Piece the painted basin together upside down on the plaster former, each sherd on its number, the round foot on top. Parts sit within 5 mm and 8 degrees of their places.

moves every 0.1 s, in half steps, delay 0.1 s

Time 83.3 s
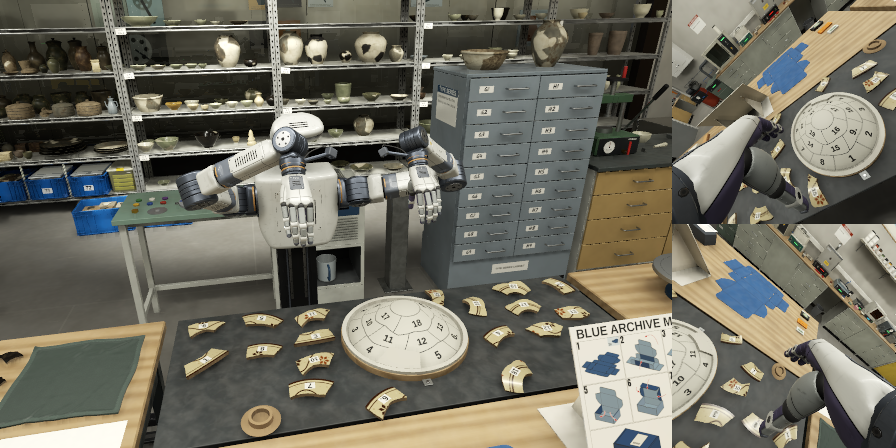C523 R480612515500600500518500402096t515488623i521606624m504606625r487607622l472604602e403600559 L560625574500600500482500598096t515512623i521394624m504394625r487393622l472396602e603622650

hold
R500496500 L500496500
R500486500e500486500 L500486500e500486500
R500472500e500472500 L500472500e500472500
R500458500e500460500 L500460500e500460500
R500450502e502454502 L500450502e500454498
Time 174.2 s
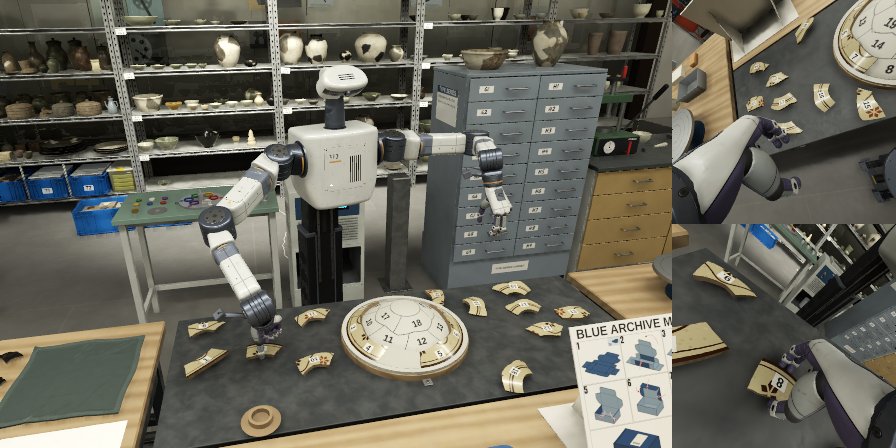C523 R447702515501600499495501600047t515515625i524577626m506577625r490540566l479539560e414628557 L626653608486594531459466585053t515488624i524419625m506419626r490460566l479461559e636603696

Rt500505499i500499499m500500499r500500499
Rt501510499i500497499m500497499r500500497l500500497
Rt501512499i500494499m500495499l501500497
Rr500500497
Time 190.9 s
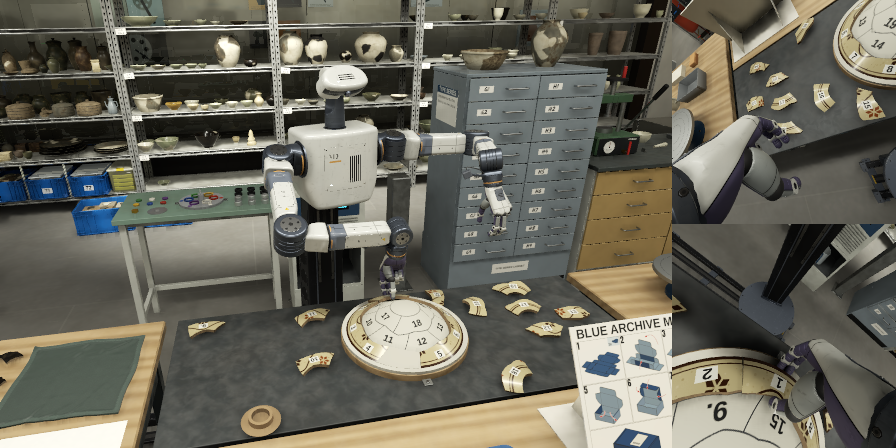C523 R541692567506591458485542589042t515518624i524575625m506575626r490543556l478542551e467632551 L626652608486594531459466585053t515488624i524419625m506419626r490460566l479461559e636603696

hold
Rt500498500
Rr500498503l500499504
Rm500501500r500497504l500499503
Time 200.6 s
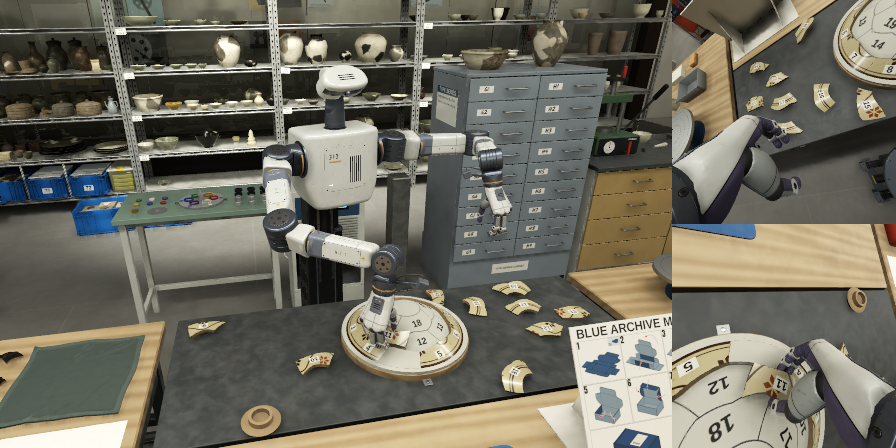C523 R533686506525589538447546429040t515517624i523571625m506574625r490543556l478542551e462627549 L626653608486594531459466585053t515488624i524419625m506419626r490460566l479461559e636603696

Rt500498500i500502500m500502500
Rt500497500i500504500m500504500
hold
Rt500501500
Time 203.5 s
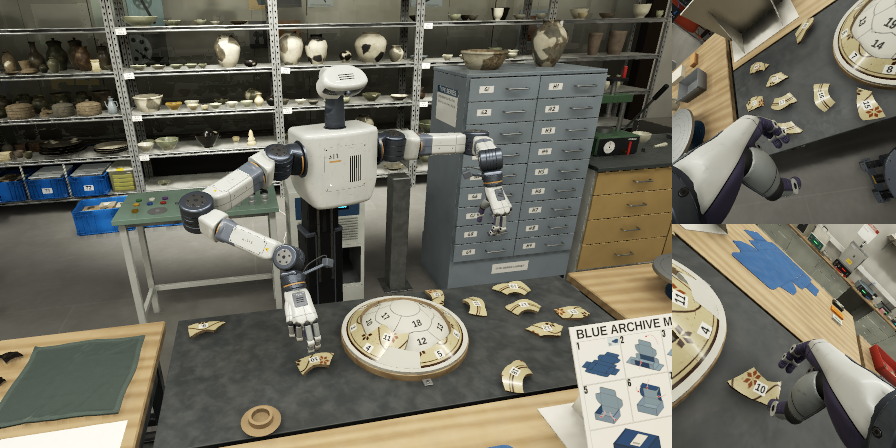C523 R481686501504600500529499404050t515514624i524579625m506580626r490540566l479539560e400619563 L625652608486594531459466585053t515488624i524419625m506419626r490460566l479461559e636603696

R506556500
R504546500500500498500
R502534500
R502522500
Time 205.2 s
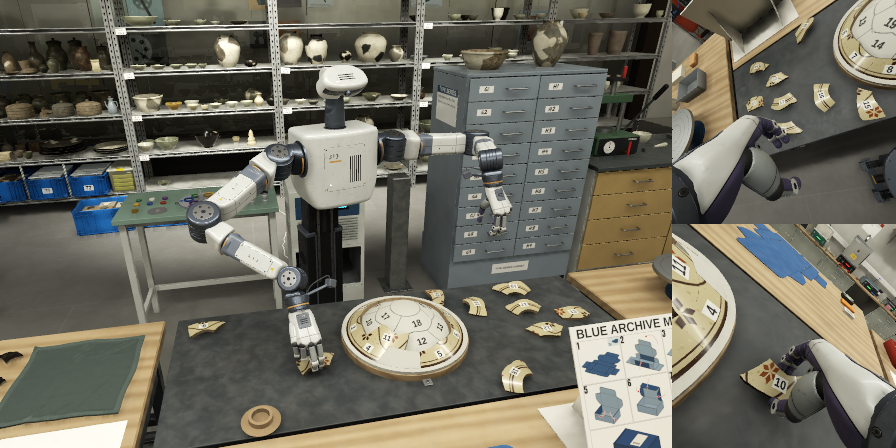C523 R483701501506600501529499404040t515518624i524574626m507573625r490540565l478539559e404626563 L626653608486594531459466585053t515488624i524419625m506419626r490460566l479461559e636603696

Rt501511499i499494499r500500497
R500486500i500493499m499493499r500500497l501501498
R500462500t501511498l501500498
R510438506504490502500m500494499r500500497l500500498
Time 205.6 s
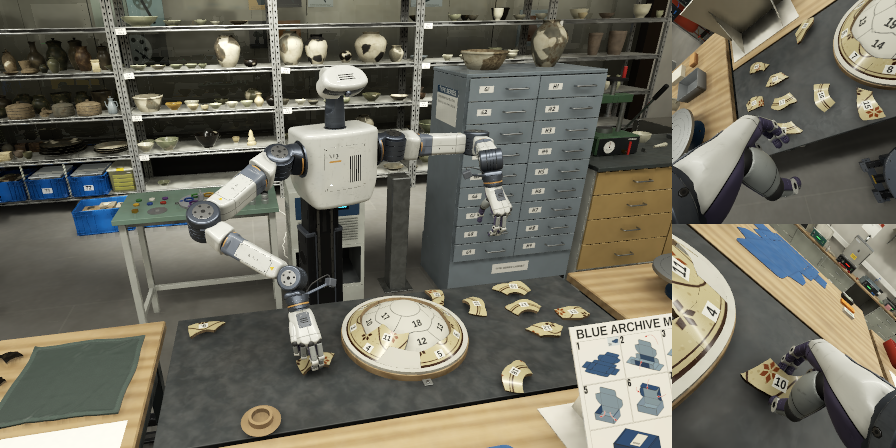C523 R483699501506600501529499404039t515519625i523574625m506573625r490540561l479540556e404625563 L626653608486594531459466585053t515488624i524419625m506419626r490460566l479461559e636603696

R524424520510472504500l500500498e496458490
R542426534514448500500r500501497l500500498
R558438546518426496500
R562458552512414488500l500501498
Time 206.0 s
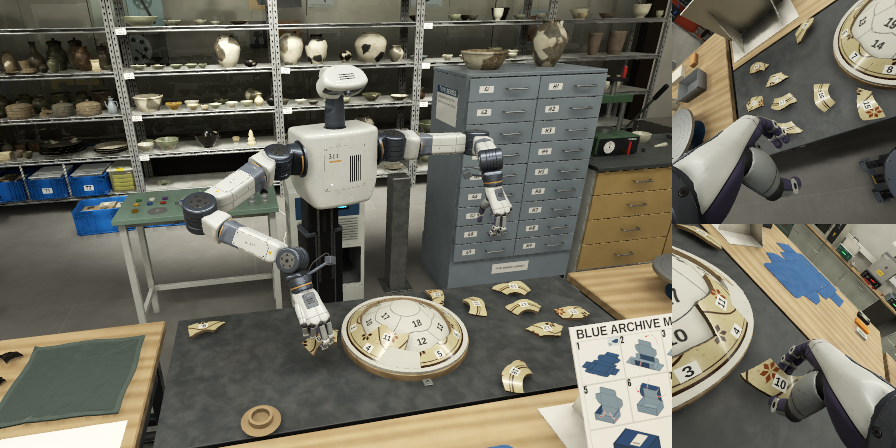C523 R489685506504600509552506415039t515519624i524573625m507572625r491541558l479540553e402618561 L626652608486594531459466585053t515488624i524419625m506419626r490460566l479461559e636603696

R560468552504412476500r499501499
R556476552494418466500
R554478552486426456500
R552482552478436452500r500501499l500501499
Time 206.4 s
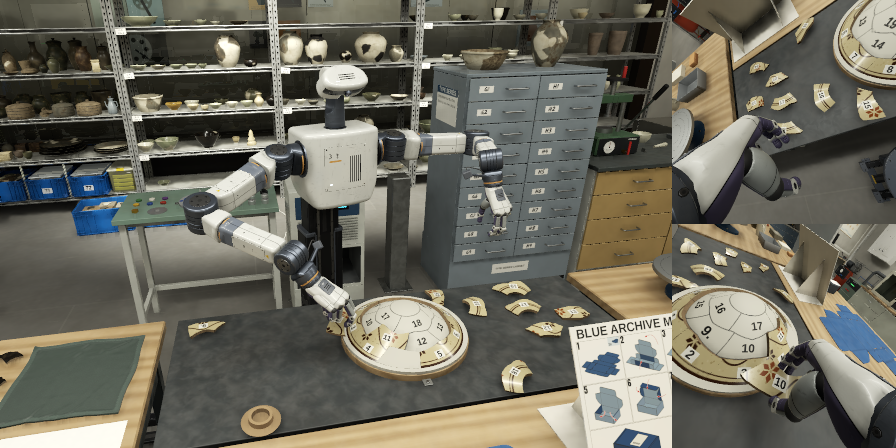C523 R502678517513598514591493459039t515519624i524573625m507572625r490541557l479541552e404618560 L626653608486594531459466585053t515488624i524419625m506419626r490460566l479461559e636603696

R552486548474448452500
R550494544476462458500
R542508532482476470500
R530516518488486482500
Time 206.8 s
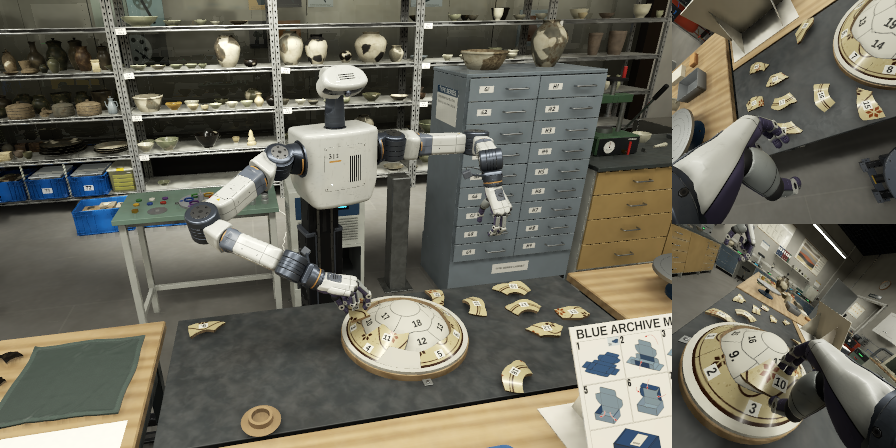C523 R513676526539592506592461494039t515519624i524573625m507572625r490542556l478542551e403627564 L625652608486594531459466585053t515488624i524419625m506419626r490460566l479461559e636603696

R516514508
hold
hold
hold
R508512502
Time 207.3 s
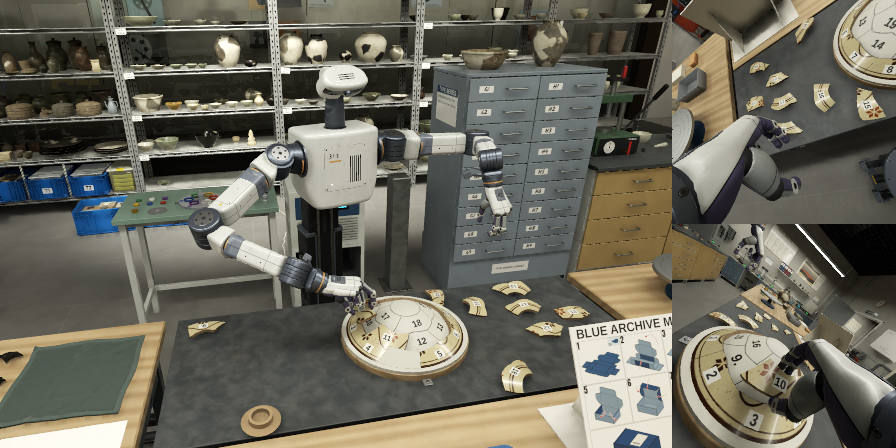C523 R516678528544590504590456500039t515519624i524573625m507572625r490542556l478542551e405632565 L626652608486594531459466585053t515488624i524419625m506419626r490460566l479461559e636603696

R516524504
R520530504502500500500e516512494
R516526502
R514520502
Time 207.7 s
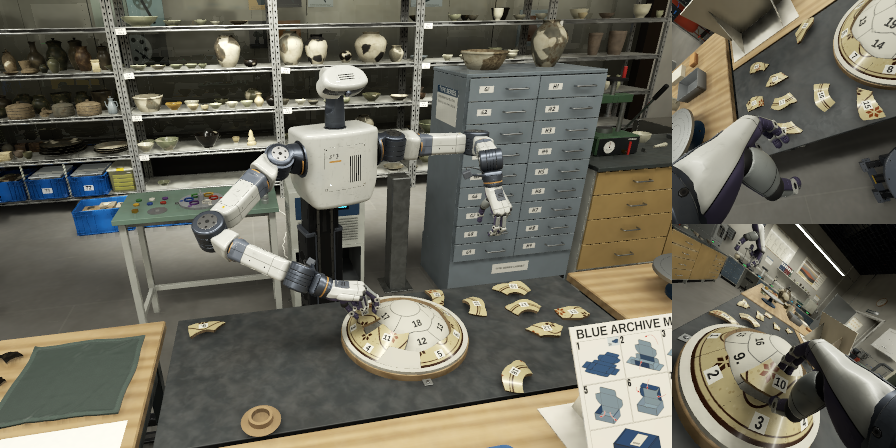C523 R519682528544590505590456499039t515519624i524573625m507572625r490542556l478542551e407634564 L626653608486594531459466585053t515488624i524419625m506419626r490460566l479461559e636603696

R510516502
R506510496500496500500
R504504490500492500500
hold
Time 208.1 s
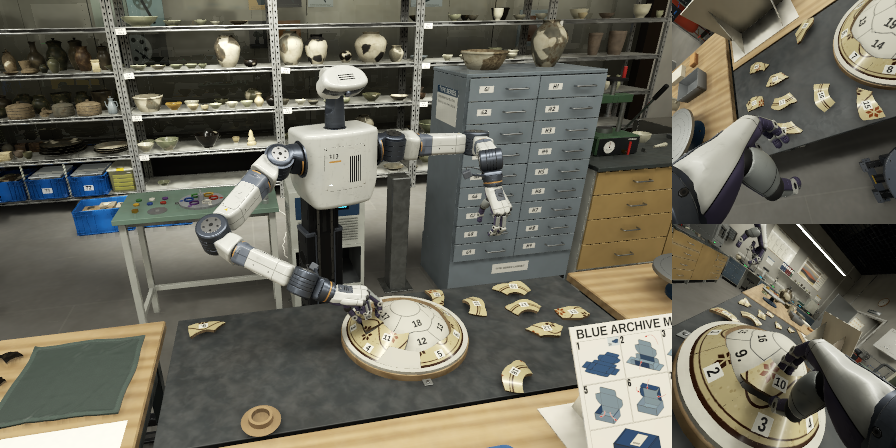C523 R521685528544590506590456501039t515519624i524573625m507572625r490542556l478542551e410636563 L625652608486594531459466585053t515488624i524419625m506419626r490460566l479461559e636603696

hold
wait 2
R500500502t500506499i500497499m499497499 Lt500497500i500501500m500502500
Rt500499500i500499500m500499500 Lt501493500i499504500m500504499r500500499l500500499
Rt500498500i500502500m500502500 Lt500498500i500501500m500501500r500500501l500501500
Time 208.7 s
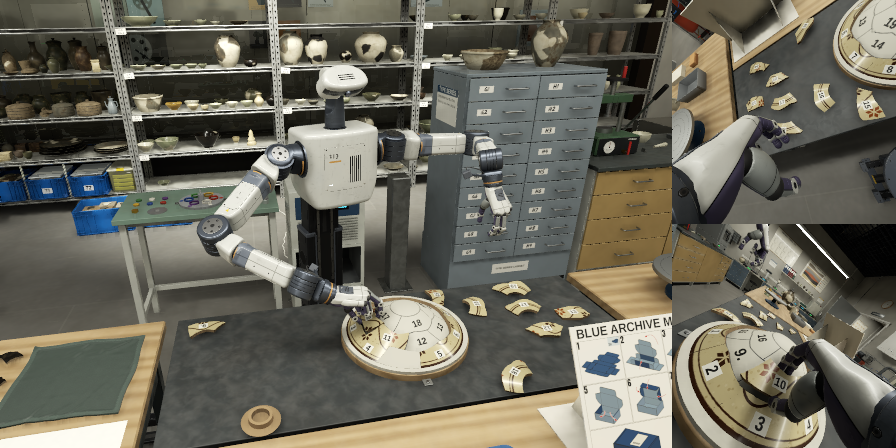C523 R521685528544590507590456503040t515518624i524573625m507572625r490542556l478542551e411637563 L626653608486594531459466585051t515486624i524420625m506420625r490460566l479461559e636603696

Rt500497500i500504500m500504500 Lt500494500i500504500m500503500r500500499l500500499
Lt500501500i500501500m500501500r500500501l500500501
Rt500499500m500504500r500499501l500499501
R500498500t500501500m500502500r500500503l500498504 L490494494500504500500
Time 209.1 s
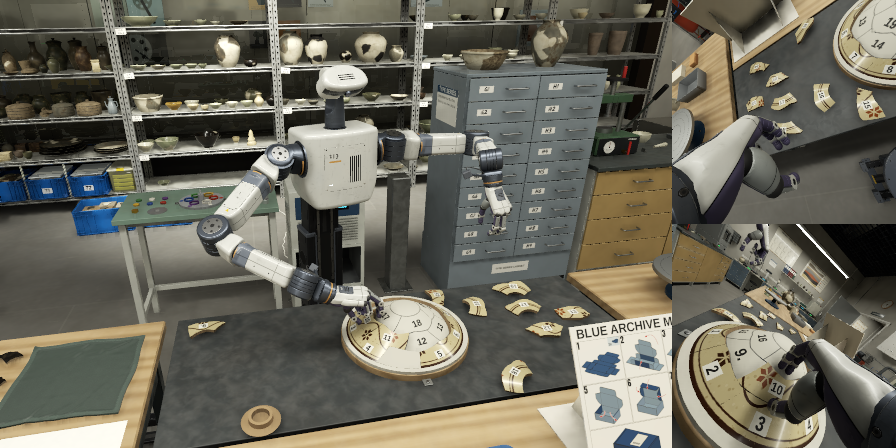C523 R521685528544590507590456502046t515515624i524577625m507576626r490542556l478542551e411637563 L625652608486594531459466585044t515482624i524423625m506423625r490460566l479461559e636603696

R498496498t500501500r500499504l500499503 L472486486500512500500
R494492498 L444488472496528498500
R490488498r500499505l501498503 L414502458494550498500
R484478498l501498503 L394518450492572500500e508510438
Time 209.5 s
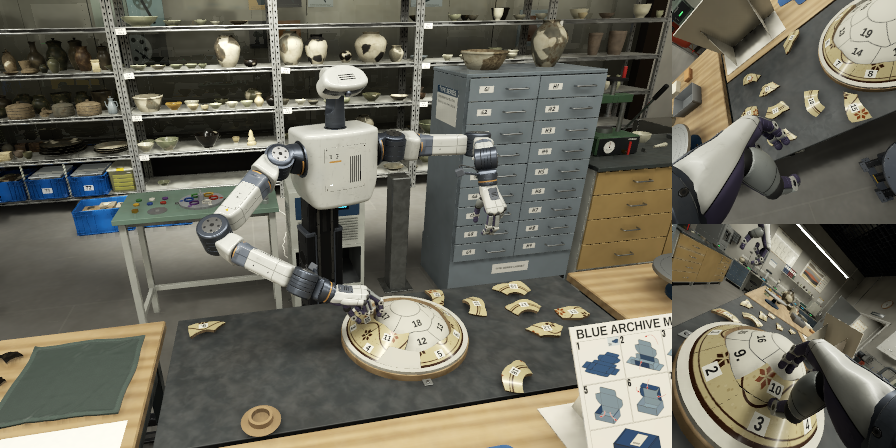C523 R520684527544590507590456503046t515516624i524577625m507578625r490541560l478540554e411636563 L618651604491595531471468590046t515484624i524423625m506423625r490460567l479461560e636604692

R476464494500502500500r500500504l501499503 L384526447490592500500e506514428
R472446482500508506500r500500502 L388528447486600502500e502520426
R472430466500520514500r500500502l500500502 L394528452486602506500e498522424
R470418448500534524500 L398526454488602508500
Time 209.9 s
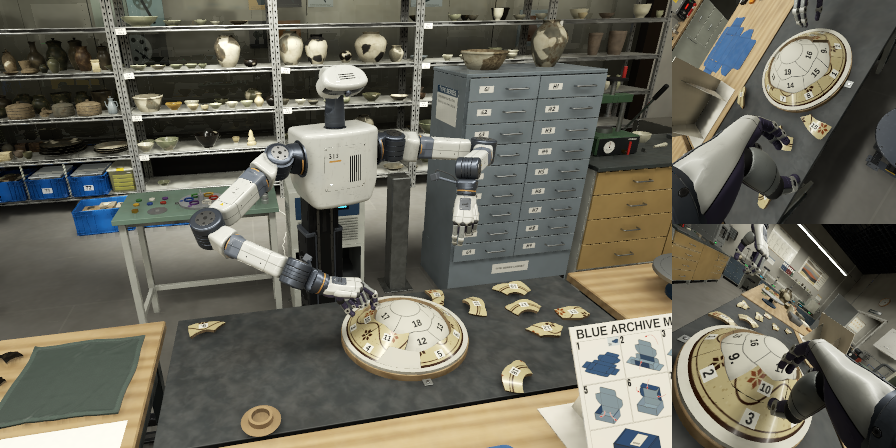C523 R516676525541591505591459499046t515516624i524577625m507578625r490540565l479539558e406631563 L595656593509597524532474591046t515484624i524423625m506423625r490460567l479461560e638607678

R462412436502546532500 L404526456490602508500
R438422440506556538500l500501501 L406526456492604510500
R408448458512562542500 L410526456492602512500
R384470479516566544500 L408526456494604514500
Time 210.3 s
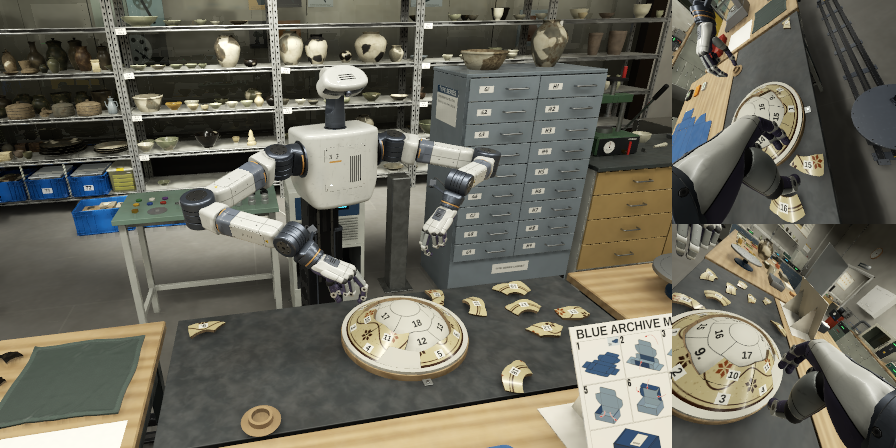C523 R504660513519598497592481467046t515516624i524577625m507578625r490540566l478539560e402615561 L576661584515599508586483547046t515484624i524423625m506423625r490460567l479461560e635613660

R376484497522568542500 L406526454496602514500e445532378
R378488515526566538500 L402528452500602512500e427528368
R384488533528562534500 L396530446502602512500e403524358
R396486544526552528500 L394530446504594512500
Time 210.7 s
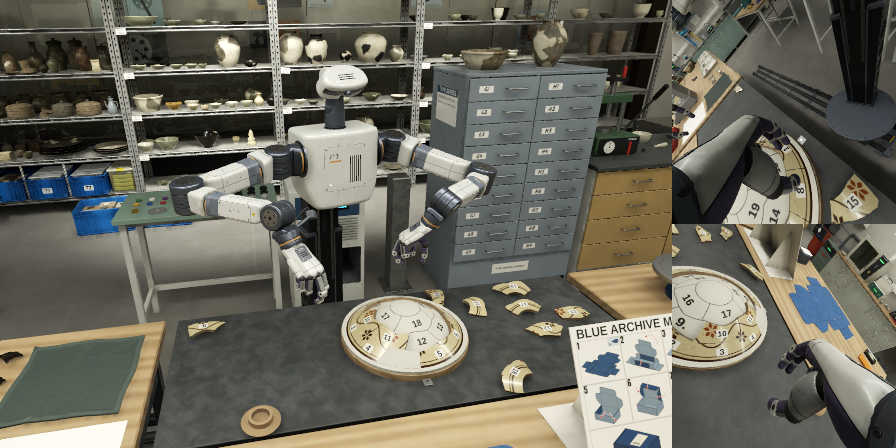C523 R479656514493599510568513428046t515516624i524577625m507578625r490540566l478539560e394606566 L556667574508600499597492478046t515484624i524423625m506423625r490460567l479461560e624620635

R412484552524542520500 L398530450504580510500
R434486550518528514500 L416526458502560506500
R452490544514518508500 L436524468502542504500
R470494530508510504500 L462518480500524502500
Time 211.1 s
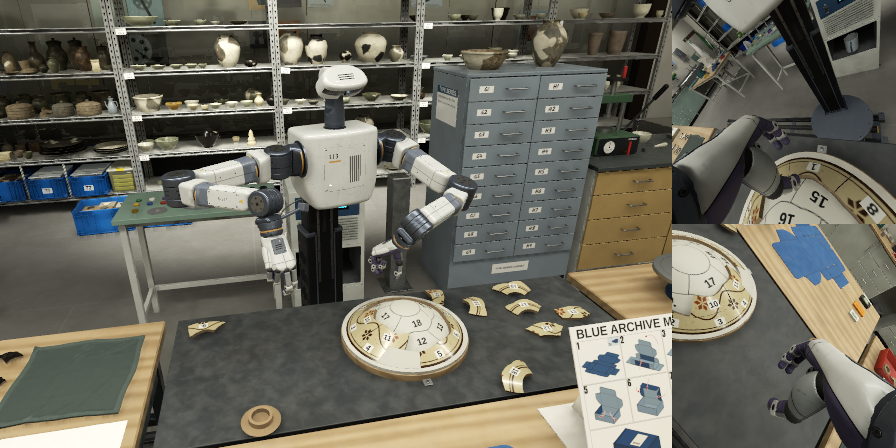C523 R462653524485595527544531416046t515516624i524577625m507578625r490540566l478539560e387603573 L537673564501600500573499432046t515484624i524423625m506423625r490460567l479461560e601624611

R488498514 L484510492
R500500504502502502500
hold
L502500500500500500500
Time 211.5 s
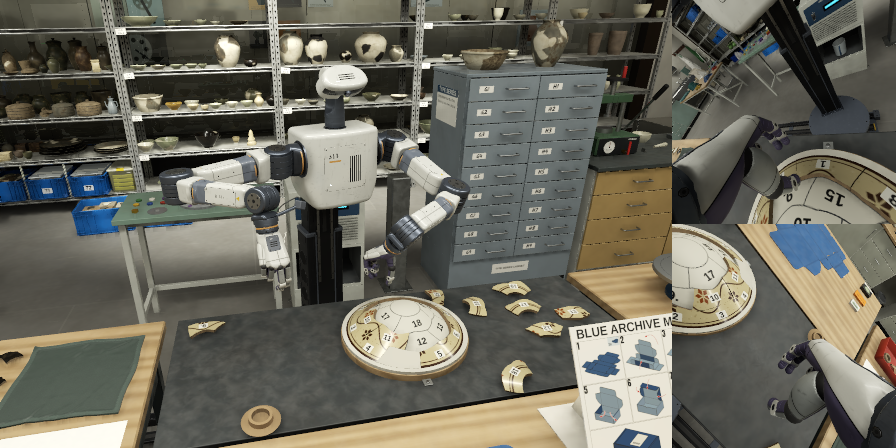C523 R459652527485594530541534415046t515516624i524577625m507578625r490540566l478539560e384603576 L533675563500600500568500427046t515484624i524423625m506423625r490460567l479461560e594625607

hold
hold
B498495494
B496485485
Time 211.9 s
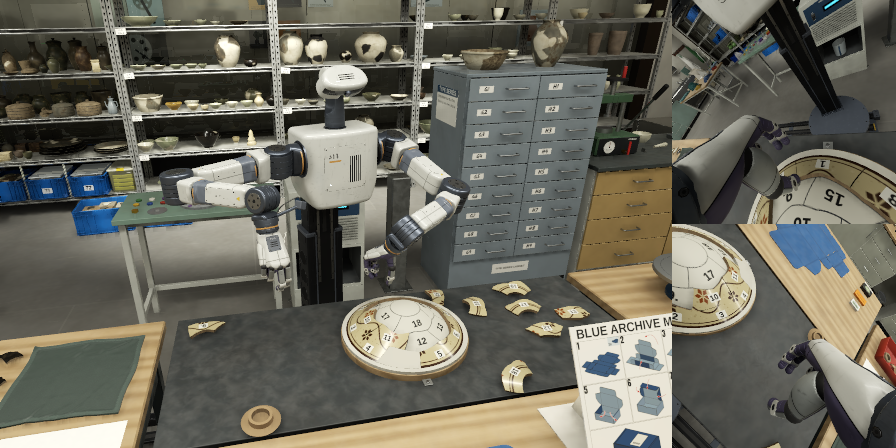C523 R459652527485594530541534415046t515516624i524577625m507578625r490540566l478539560e385603576 L533675563500600500568500427046t515484624i524423625m506423625r490460567l479461560e594625607

L496498500 B493473474
B491463464
B490453454
B489445446
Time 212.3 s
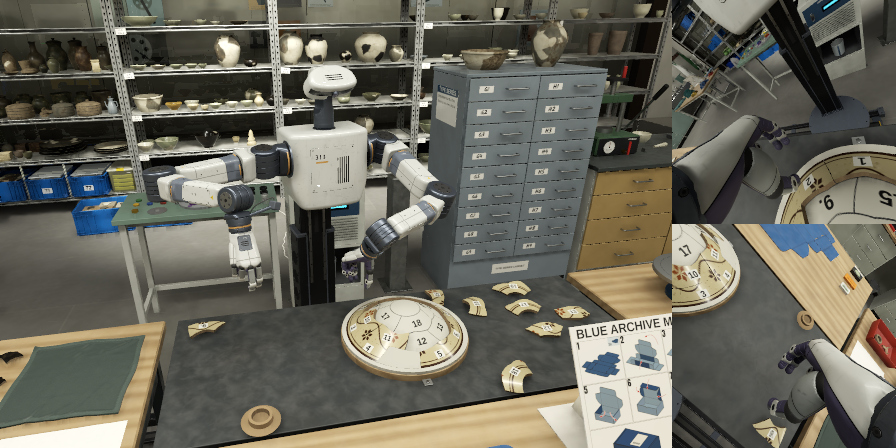C523 R435652528487594531533534412046t515516624i524577625m507578625r490540566l478539560e369603581 L512674558500600500562500421046t515484624i524423625m506423625r490460567l479461560e580625598

B490439441
B493435438
B495432437
B498432436
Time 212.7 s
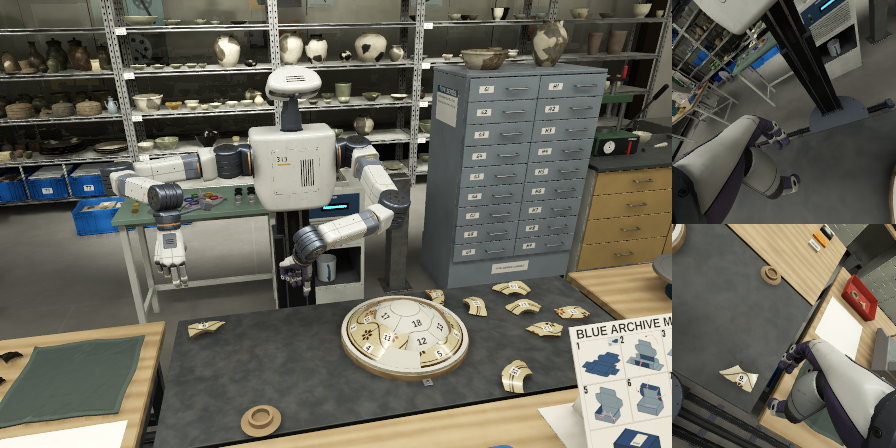C523 R386652534493594533517534407046t515516624i524577625m507578625r490540566l478539560e331603598 L466674549500600500547500412046t515484624i524423625m506423625r490460567l479461560e542625579

L498500500 B502435438
B504440442
B506446448
B507455456
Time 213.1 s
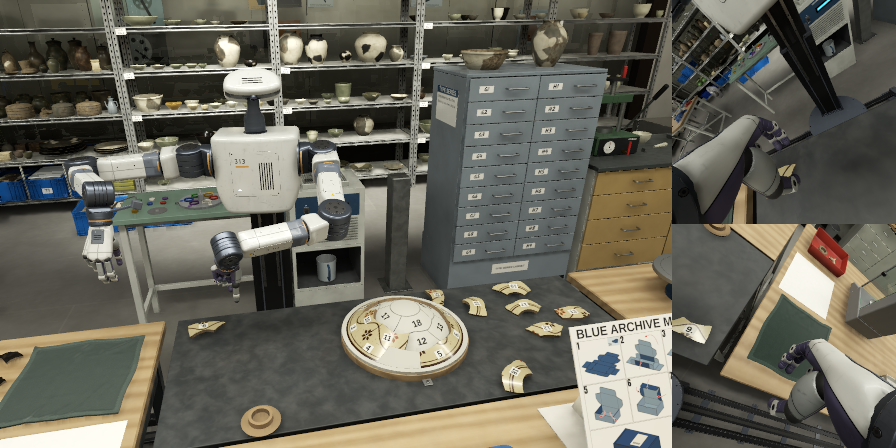C523 R337653543500594534501534406046t515516624i524577625m507578625r490540566l478539560e294603617 L419675544501600500531500405046t515484624i524423625m506423625r490460567l479461560e498625560

B507465465
B505477476
B503488487
hold
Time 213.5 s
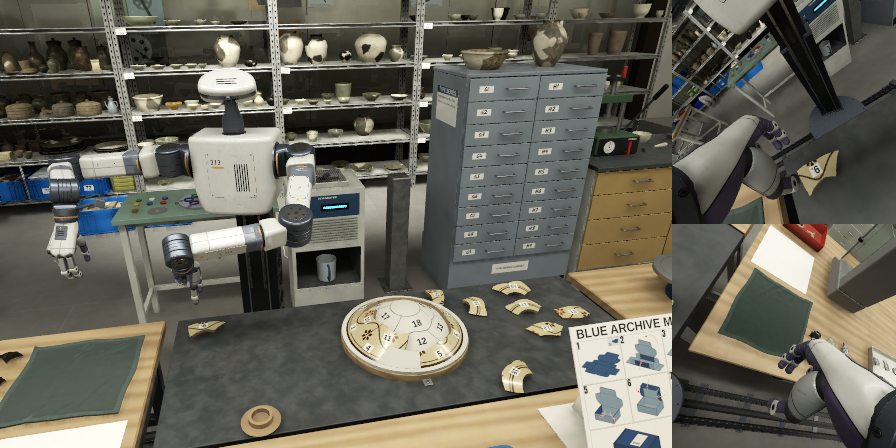C523 R313653550503594534492534406046t515516624i524577625m507578625r490540566l478539560e275603629 L395675543501600500522500402046t515484624i524423625m506423625r490460567l479461560e472625551

hold
hold
hold
hold
